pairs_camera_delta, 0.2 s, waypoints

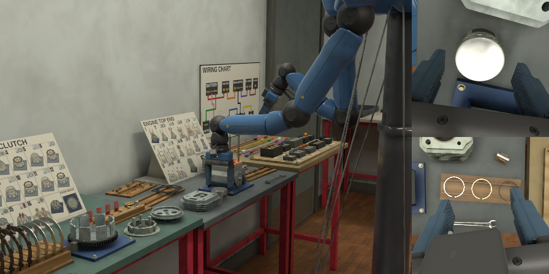R 251 -99 2304, -41 79 46, 37 -32 87, 70. L 51 176 1998, 0 99 17, -89 -7 45, 80. Base. Camera 1349, 0 -99 -17

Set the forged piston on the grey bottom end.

R: position x=+0 y=+0 z=+0 | L: position x=+0 y=+14 z=+2 rotation rx=+0.0 ry=+0.0 rz=+0.1 | base forward=+0 left=+0 turn_left=+0.0
